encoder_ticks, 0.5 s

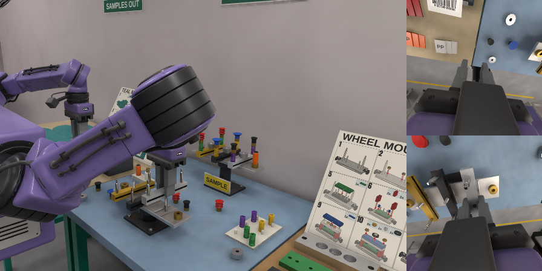R joints 148 51 45 126 -33 -90 82, 392 -196 123, 0 0 -100, 3 -100 0, 19. L joints 117 63 90 130 -22 -124 114, 352 193 171, 0 0 -100, 3 -100 0, 28. Torso joints 676. Base. Camera -80 -779 477, 69 67 -27, 70 -71 4
3735,2628,2555,3484,1670,1020,2982,19,3374,2763,3067,3531,1792,641,3349,28,676,0,0,2048

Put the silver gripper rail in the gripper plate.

3720,2629,2547,3489,1643,1041,2978,0,3374,2763,3067,3532,1793,641,3350,28,676,0,0,2048
